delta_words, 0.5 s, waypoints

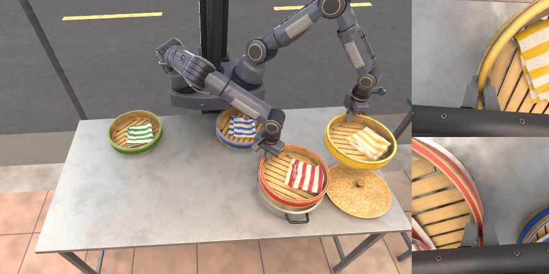R 226 928 680, 0 100 0, -74 0 67, 6. L 610 884 860, 0 100 0, 0 0 -100, 6. Base. Camera 1796, -2 76 65, 100 2 0

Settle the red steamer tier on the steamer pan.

R left 2 down 4 near 7 tipnear 1 close 4 L up 1 tipnear 1 close 6 B500500500
